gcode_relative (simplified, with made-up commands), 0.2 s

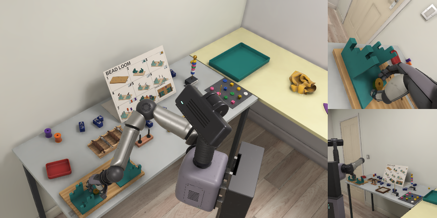R 473 66 839, 0 0 -100, 99 -11 0, 34, tips 13 16 104, 20 62 105, 5 62 105, -9 35 52. Base. Camera -48 847 2210, 22 -70 -68, -93 -35 7

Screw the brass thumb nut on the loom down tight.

G91 G1 X-0.4 Y0.0 Z-0.1 A0.0 B0.1 C22.3 S33.7
M100 (ring) -0.5 -0.6 1.7
